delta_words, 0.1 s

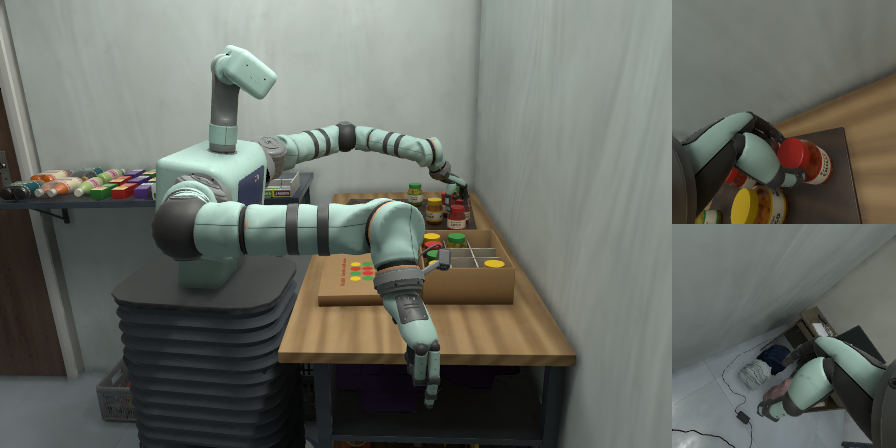R 90 404 579, 0 100 1, 16 1 -99, 38, tips 12 5 104, 13 73 105, 5 37 62. L 343 459 1537, 0 100 0, -89 0 -45, 24, tips 13 -15 105, 13 -65 105, 5 -37 60. Base. Camera 546, -1 31 95, 100 4 0

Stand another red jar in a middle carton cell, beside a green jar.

R right 0 open 1t500500500i500499500m500500500 L up 14 near 1 close 15t501480496i502520496m500500497 B500500500
